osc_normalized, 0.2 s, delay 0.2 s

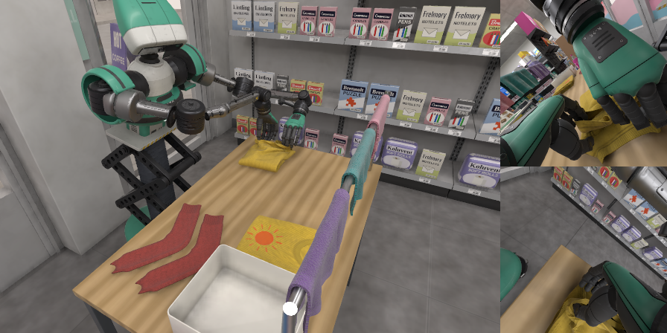R 443 219 44, -1 -34 -94, 4 94 -34, 31, tips 14 24 124, 21 70 125, 4 69 125, -13 70 122, -28 72 109. L 565 218 45, 0 -34 -94, -4 94 -34, 31, tips 15 -24 124, 21 -70 125, 4 -70 125, -13 -70 121, -28 -72 109. Base. Camera 951 -848 666, -39 74 -55, 89 46 -2

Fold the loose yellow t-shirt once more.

[0.001, 0.005, 0.038, 0.012, -0.006, -0.013, 0.23, -0.005, -0.011, 0.000, 0.000, 0.011, 0.000, 0.000, 0.007, 0.000, 0.000, 0.011, 0.000, -0.001, 0.010, 0.000, 0.002, 0.007, 0.038, 0.012, -0.006, -0.014, 0.23, 0.000, 0.000, 0.000, 0.000, -0.010, 0.000, 0.000, -0.009, 0.000, 0.006, -0.010, 0.000, 0.000, -0.011, 0.000, 0.000, 0.000, 0.000]
